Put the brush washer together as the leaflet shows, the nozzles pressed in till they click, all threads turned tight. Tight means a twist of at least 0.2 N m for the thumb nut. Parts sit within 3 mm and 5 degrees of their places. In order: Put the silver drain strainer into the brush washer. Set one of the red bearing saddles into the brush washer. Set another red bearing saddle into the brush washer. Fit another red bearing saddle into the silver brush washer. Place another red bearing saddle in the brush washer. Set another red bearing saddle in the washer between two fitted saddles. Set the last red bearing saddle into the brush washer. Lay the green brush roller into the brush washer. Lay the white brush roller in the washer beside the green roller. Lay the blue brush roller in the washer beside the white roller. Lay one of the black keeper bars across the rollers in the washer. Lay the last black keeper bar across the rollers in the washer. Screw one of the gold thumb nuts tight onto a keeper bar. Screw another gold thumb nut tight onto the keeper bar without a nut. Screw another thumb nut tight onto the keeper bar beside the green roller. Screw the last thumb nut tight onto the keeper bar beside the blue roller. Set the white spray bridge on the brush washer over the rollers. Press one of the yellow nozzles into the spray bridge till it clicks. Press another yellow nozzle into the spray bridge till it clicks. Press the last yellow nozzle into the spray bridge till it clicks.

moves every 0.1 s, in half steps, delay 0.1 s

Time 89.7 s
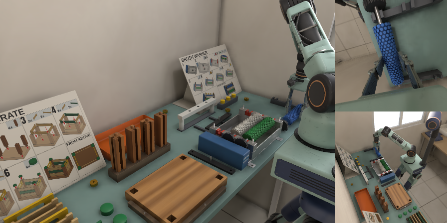C526 R653649554500600499426500567048e608524503

R500500500500500500490
R500500500500500500490
hold
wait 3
R500482500
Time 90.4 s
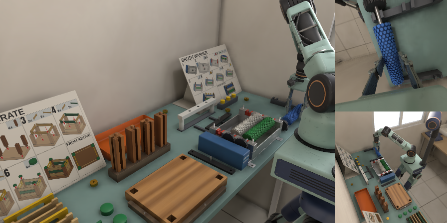C526 R653649554500600499426500567047e608524503

R500462500
R500442500
R500426500e487468476
R496404501
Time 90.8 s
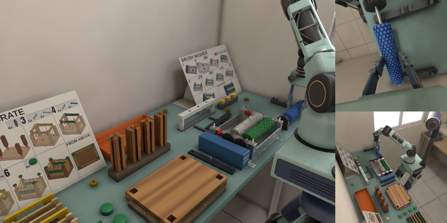C526 R653642554500600499426500567047e607520501

R489392496498500498500
R461408482492500494500
R428436469487500487500
R401468461483500481500
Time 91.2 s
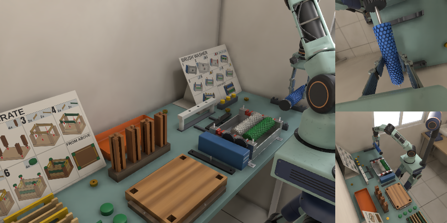C526 R649622552502600497426503567047e601511492

R392492457481500480500
R391504453479500480500
R391504453482500482500e410518471
R393502452482500482500
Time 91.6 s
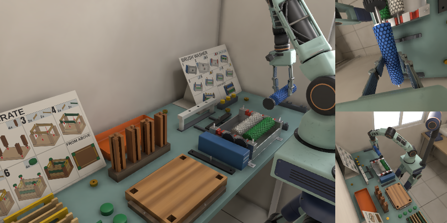C526 R626618543517597484428523566047e582509484

R393502452482500482500
R391502455482500482500
R391502455481500480500
R389502453481500480500
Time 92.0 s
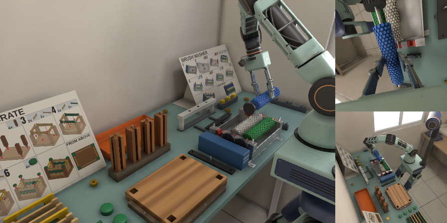C526 R602619533531591471433542561047e564514477

R393506454482500482500
R402520456482500484500
R414536462484500485500
R446548477490500492500
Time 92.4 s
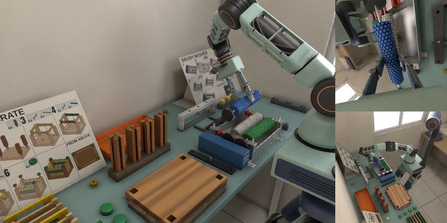C526 R579621523545580460441560554047e551525473

R479550490
R498534498498502502500
R500514502
R498504502e496508499
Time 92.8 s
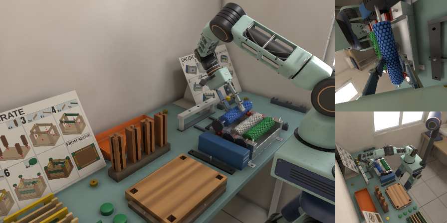C526 R572630519548576456444565551047e547534475

R500502500
hold
hold
hold
R502512502
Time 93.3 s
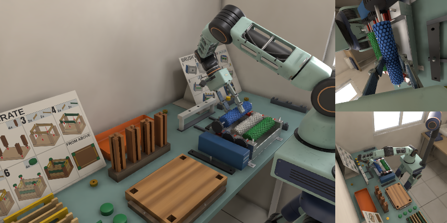C526 R572631519547576456444565551047e546535474

R505526503498498500500
R503528503
R500520502
R500514500500500502500
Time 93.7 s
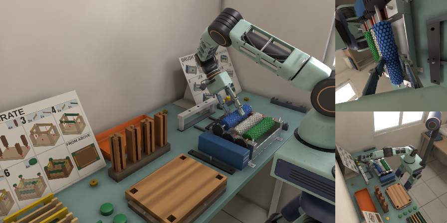C526 R572636520548576456443565550047e546538476

R500512500
R500516500
R500518500
R500512500
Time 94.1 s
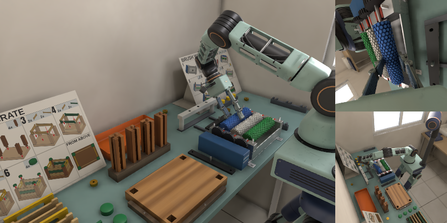C526 R572639520547577456443564551047e546539477

hold
hold
R500500500502498500510
R500500500502498498509
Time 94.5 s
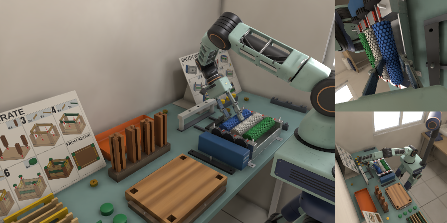C526 R572641520546577455443564551047e546540478

hold
R498502500
hold
hold
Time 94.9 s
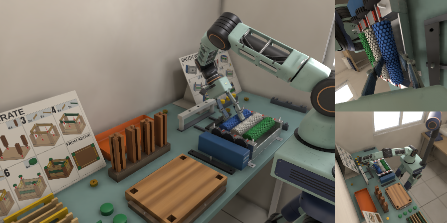C526 R572641520547576456443565551055e545540477

R488482511
R478460519
R480442519
R483432508500500502474
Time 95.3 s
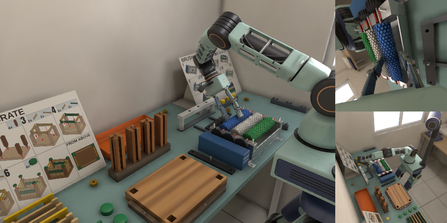C526 R570637522547576456443565550056e546540477

R477434472508500508500
R467444436516500517500
R459466407522500524500
R452486396522500526500e522398378
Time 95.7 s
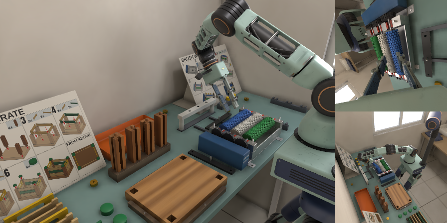C526 R565625519544580460440559553036e547525467

R450496394523500528500e535408380
R450496394525500527500e554412385
R451494392525500527500
R449498392523498528500
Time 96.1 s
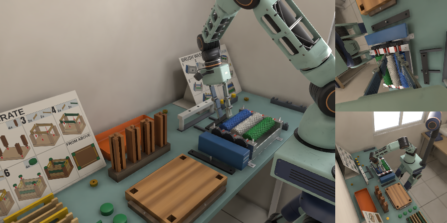C526 R553621493523595479429532563030e556503440

R450510396523498528500
R454526406523500528500
R469562435515500519500
R485590469
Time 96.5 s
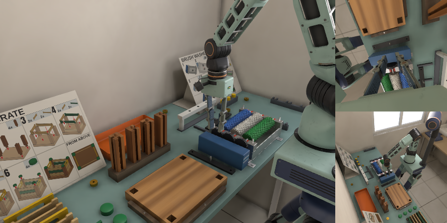C526 R543624470502600497424504565030e574490423

R494588493
R500566498
R502534500
R500514500
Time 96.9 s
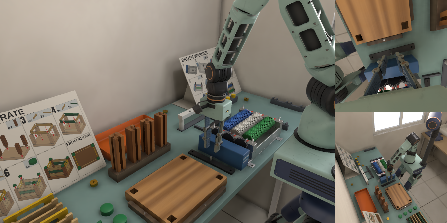C526 R541641466500600499424501565030e562496427

R500504500500500500500
hold
hold
hold
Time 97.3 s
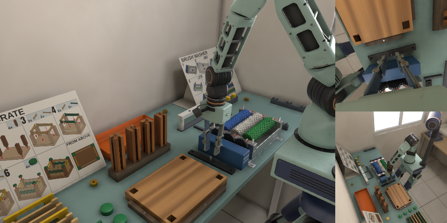C526 R541643466500600499424500565030e561497428

R500522500
R500544500
R500548502
R500538502
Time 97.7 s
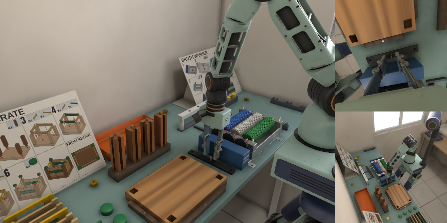C526 R541648466500600499424501565030e557500430

R500522500
hold
hold
R500500500500500500470
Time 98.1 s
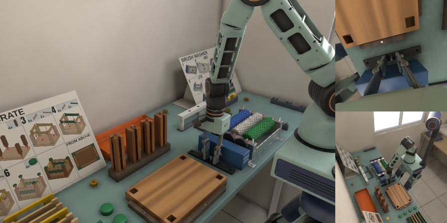C526 R541653466500600499424500565030e554503434

hold
hold
hold
hold
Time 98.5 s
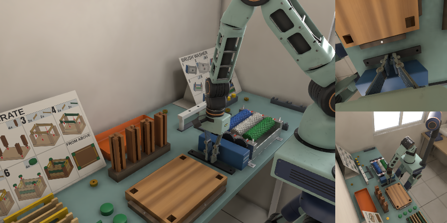C526 R541653466500600499424500565012e554503434

hold
hold
hold
hold
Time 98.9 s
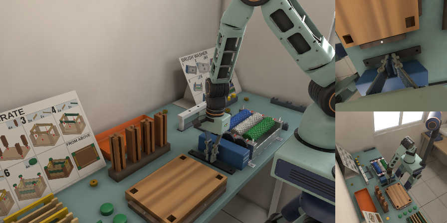C526 R541653466500600499424500565006e554503434

hold
R500488500
R500472500
R500450500
R500428500
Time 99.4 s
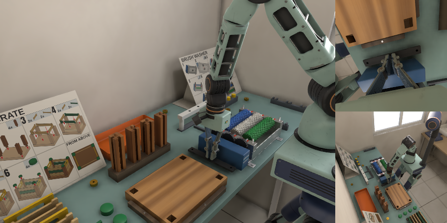C526 R541649466500600499424500565006e556501433

R505402503500500500500
R515390513
R543410537
R572440564500502498500e561472517
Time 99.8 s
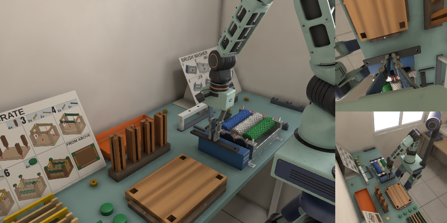C526 R543628469499600499424499565006e572490424

R587468577500504498500
R587486577500504498500
R561518554
R531540528
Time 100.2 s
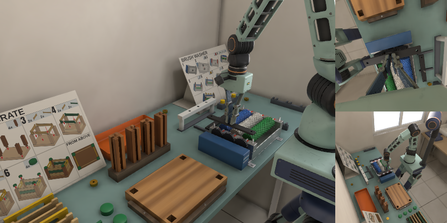C526 R561622484498600498426500567006e582486430

R510536510
R505516503
R502504500
R500502500
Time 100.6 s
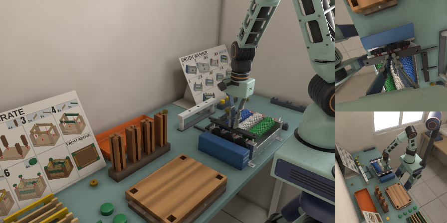C526 R563628486500600499426501567006e576489435

hold
hold
hold
R498506500502502500500
R498512502504502499500
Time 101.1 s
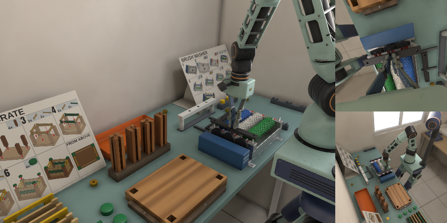C526 R563628486500600499426500567006e576489435

R498516500
R500520500
R500524500
R500524500
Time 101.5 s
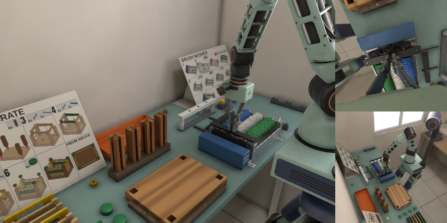C526 R563633486500600501426500568006e573490436

R500514500
hold
hold
hold
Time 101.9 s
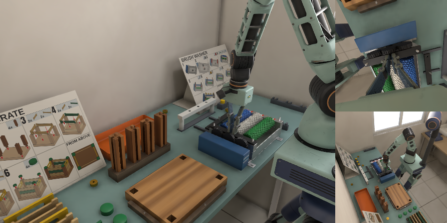C526 R563635486500600501426500568006e571492438

R500500500500500500517
hold
hold
hold
hold
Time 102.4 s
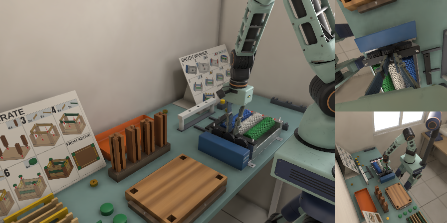C526 R563635487500600501426499568023e571492438

hold
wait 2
R500490498
R500476498
R500470500
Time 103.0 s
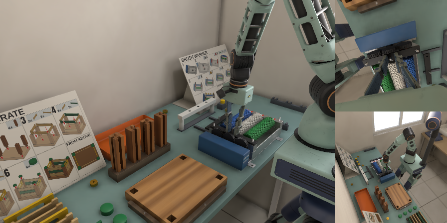C526 R563634486500600500426500568024e572491438

R500468502500500500506
R500460508500498498500
R499452521500490498500
R497464550500460500500
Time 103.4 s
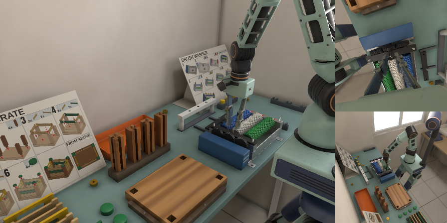C526 R563628487500600500426500568025e578488433

R495488579500428500500
R494504600500412500500e466526567
R493512608500408500500
R492514612500406500500
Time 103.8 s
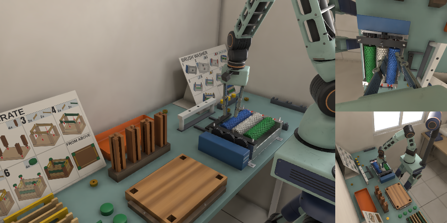C526 R562622503500600500404500527030e576490442

R492514612500406500500
R494514610500404500500
R494520604500408500500
R494540585500426502500
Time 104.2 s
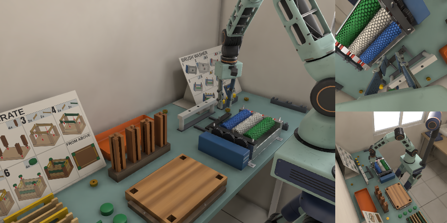C526 R560625527500600499410500457029e572499462

R495558561502448502500
R497562533502472502500
R499552513502490502500
R500532502
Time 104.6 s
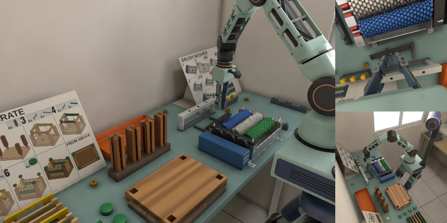C526 R560636542500600499435499424030e572509477

R500514498
hold
hold
R500500500
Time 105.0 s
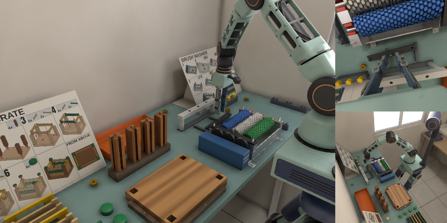C526 R560640542499600500436499423030e571511479

hold
hold
R502520500e489514505
R502540502e485524514
R500546502e490526519
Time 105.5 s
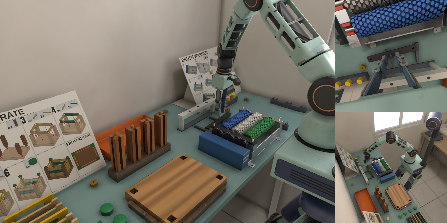C526 R560643542499600500436499423030e570512479

R500536502e495520515
R502520498e498510509
Re498502502
R500500500
